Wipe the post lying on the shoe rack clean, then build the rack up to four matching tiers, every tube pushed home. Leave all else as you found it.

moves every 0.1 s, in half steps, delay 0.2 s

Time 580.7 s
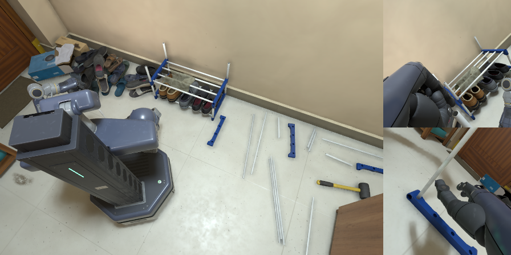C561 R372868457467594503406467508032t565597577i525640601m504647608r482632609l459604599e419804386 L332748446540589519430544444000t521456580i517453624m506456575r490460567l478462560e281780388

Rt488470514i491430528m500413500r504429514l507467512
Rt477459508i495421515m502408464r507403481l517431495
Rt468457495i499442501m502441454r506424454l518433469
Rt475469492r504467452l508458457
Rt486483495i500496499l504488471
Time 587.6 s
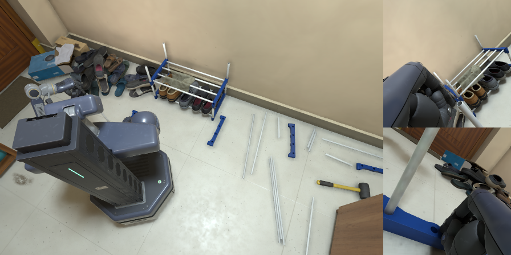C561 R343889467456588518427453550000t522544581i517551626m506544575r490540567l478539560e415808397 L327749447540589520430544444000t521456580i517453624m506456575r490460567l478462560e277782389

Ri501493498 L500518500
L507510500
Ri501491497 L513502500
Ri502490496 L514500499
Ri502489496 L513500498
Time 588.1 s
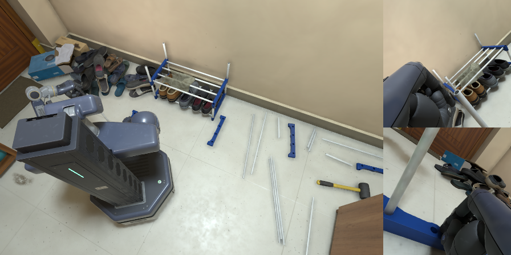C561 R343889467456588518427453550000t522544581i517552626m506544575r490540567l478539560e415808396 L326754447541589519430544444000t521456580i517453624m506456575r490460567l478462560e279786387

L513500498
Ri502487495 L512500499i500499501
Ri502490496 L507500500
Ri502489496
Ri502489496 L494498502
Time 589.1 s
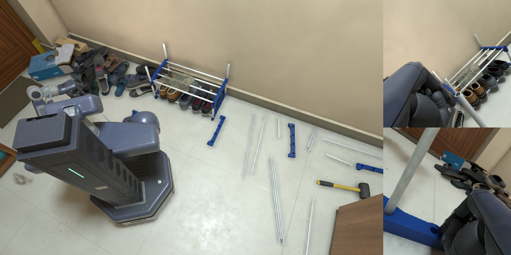C561 R343889467456588518427453550000t522544581i517550625m506544575r490540567l478539560e415807397 L328752446540589519430544444000t521456580i518453624m506456575r490460567l478462560e279785388

L525486496
hold
hold
hold
Ri496490495 L498510501
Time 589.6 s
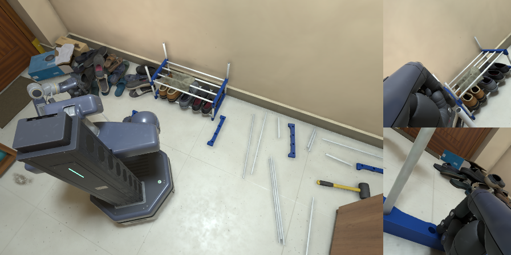C561 R343889468456588518427453550000t522544581i523547624m506544575r490540567l478539560e415807397 L332748446540589519430544444000t521456580i518453624m506456575r490460567l478462560e278781391

L498520501
L499520498
Ri502488495 L499516498
L500510500
Ri502489495 L500506500
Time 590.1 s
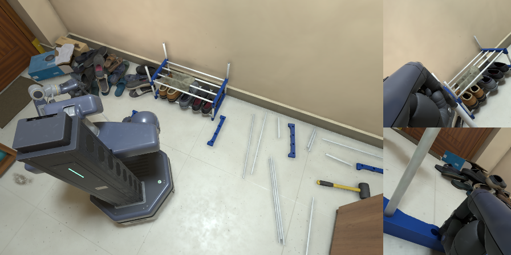C561 R343888467455588518427453550000t521543581i517546624m506544575r490540567l478539560e415807397 L332751446540589520430544444000t521456580i518453624m506456575r490460567l478462560e279784389

L500508500
Ri502489495 L500510500
Ri500490495 L500514500
L500516500
L499518498i499500500
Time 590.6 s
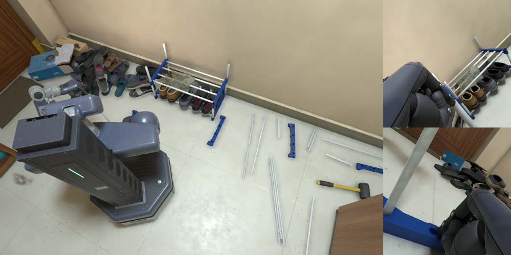C561 R343888468456588518427453550000t521543581i521546624m506544575r490540567l478539560e415807397 L332751445541589520430545444000t521456580i517452625m506456575r490460567l478462560e280785389

Ri494496497 L499520498
Ri495494496 L500524500
Ri494497498 L501526502i500505499
Ri499492496 L502528503i501506498
Ri500491496 L502530503i501510497
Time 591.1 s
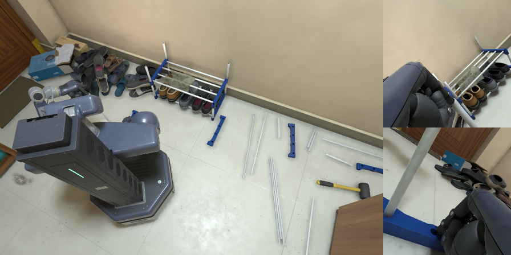C561 R343888466455588517427453550000t521543581i519547624m506544575r490540567l478539560e415807397 L331752445541589521431546444000t521456580i516446626m506456575r490460567l478462560e280786388

Ri501491496 L502532503i502512496
L502534503i502515496
L504534505i503516495
Ri501490496 L504536505i503518495
Li503519494
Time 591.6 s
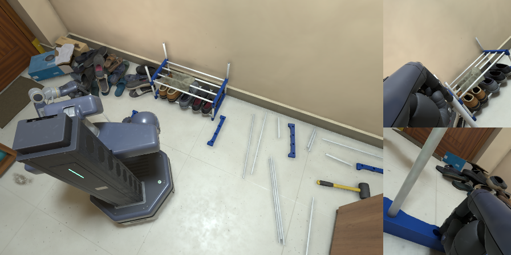C561 R342888466455588517427453549000t521544581i517548624m506544575r490540567l478539560e415807397 L331752444542588522431547445000t521456580i515442627m506456575r490460567l478462560e281787387

L504536505i503520493
R514534492
Ri501490496 Li503517494
Li504520493
Ri501490496 Li504521492
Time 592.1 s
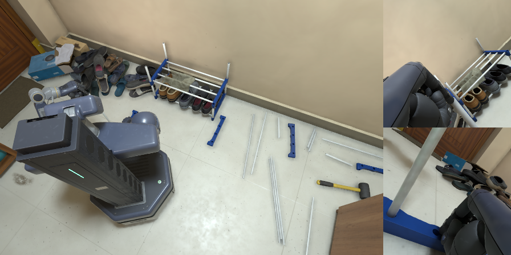C561 R343888466455588518427453549000t521544581i517548624m506544575r490540567l478539560e415807397 L331752445543588523431548445000t521456580i516445627m506456575r490460567l478462560e281788387

Ri501491497 L502536503i504520492
L500536503i504520492
Ri500492497 L500536503
Ri500493497 L500534503i504519492
L498536501i504518492
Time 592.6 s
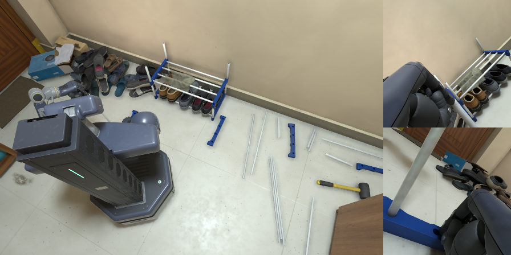C561 R343889466455588517427453549000t521544581i517547624m506544575r490540567l478539560e415807397 L331752445542588522431547445000t521456580i517449625m506456575r490460567l478462560e281787387

hold
L501538502
Ri501491496
hold
Ri501490496
Li504519491
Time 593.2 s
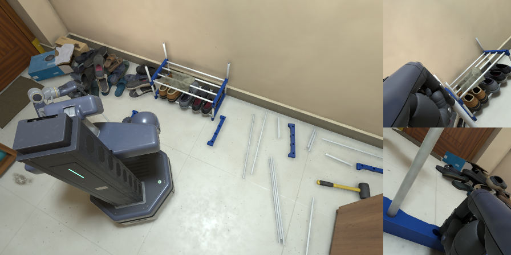C561 R343888466455588518427453549000t521544581i517548624m506544575r490540567l478539560e415807397 L331752444542588522431547445000t521456580i517450625m506456575r490460567l478462560e281787387

L501538504
Ri501492497 Li504520490
L502538506i504521490
Ri500492497
L504538505
Ri500493497 L504538505i504521490
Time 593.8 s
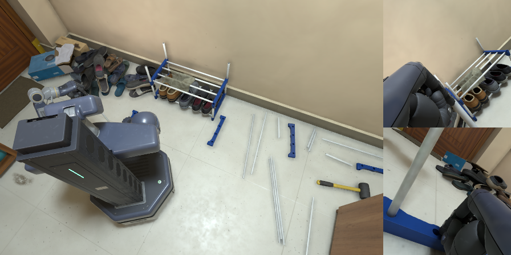C561 R343888466455588517427453549000t521544581i517547624m506544575r490540567l478539560e415807397 L331752445542588523431547445000t521456580i517450625m506456575r490460567l478462560e281787387

L505538504
Li504521490
hold
Ri500492497
Li504518491
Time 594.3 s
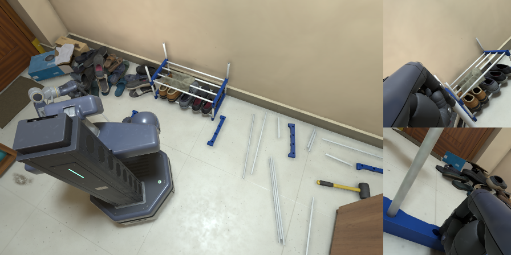C561 R343888466455588517427453549000t521544581i517548624m506544575r490540567l478539560e415807397 L331751445542588522431547445000t521456580i517453624m506456575r490460567l478462560e281787387

hold
L502536503
Ri500493497 L502532506e501506492
L504528509i504517491
Ri500494498 L504522509i503516492
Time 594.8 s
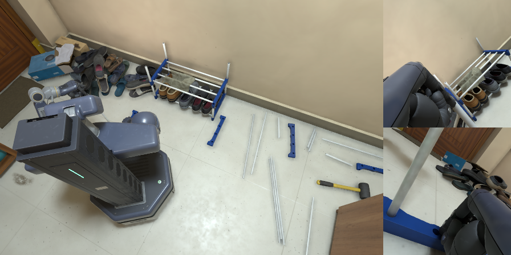C561 R343888466455588517427453549000t521544581i517547624m506544575r490540567l478539560e415807397 L331751445542588522431547445000t521456580i517454624m506456575r490460567l478462560e281787387

L506518508i503514493
L505514506i502511494
L502506506i503512493
Ri499495498 L501498504i502511494
L501490502i501503498
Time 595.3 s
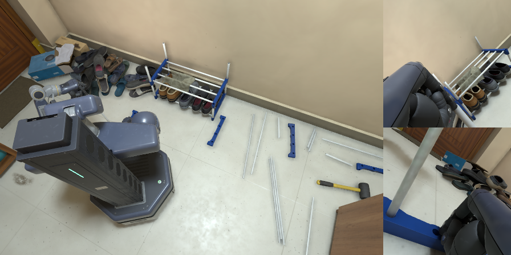C561 R343888466455588517427453549000t521544581i517547624m506544575r490540567l478539560e415808397 L332751446541589520430545444000t521456580i519460622m506456575r490460567l478462560e279784389

L501484502i499496502
Ri499496498 L501484502t500499500i499493503
Ri499495498 Li499493504
Li499493503
Li499496502
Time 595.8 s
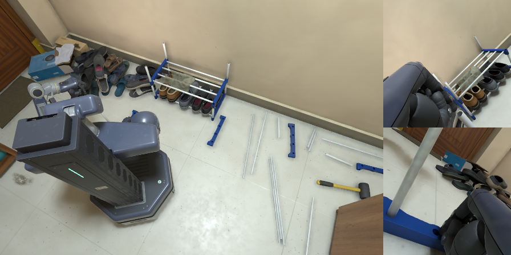C561 R343888466455588517427453549000t521544581i517547624m506544575r490540567l478539560e415808397 L332748447540589519430544444000t521456580i519461620m506456575r490460567l478462560e278781391

Li499495502
Li499497501
hold
hold
L500504503
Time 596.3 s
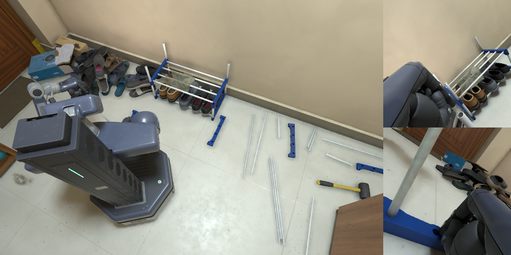C561 R343888466455588517427453549000t521544581i517547624m506544575r490540567l478539560e415807397 L332748447540589519430544444000t521456580i517453624m506456575r490460567l478462560e278781391

Ri499496498
hold
hold
L496504495
Ri499497498 L493508490
Ri499497498 L492514489
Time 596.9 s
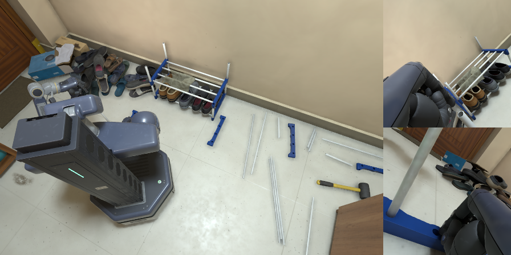C561 R343888466455588517427453549000t521543581i517547624m506544575r490540567l478539560e415807397 L332748447540589519430544444000t521456580i517452624m506456575r490460567l478462560e278781391

Ri498498498 L493516488
Ri498498499 L495514494
Ri498499499 L499510498
Ri498500499 L500508500
Li500502500
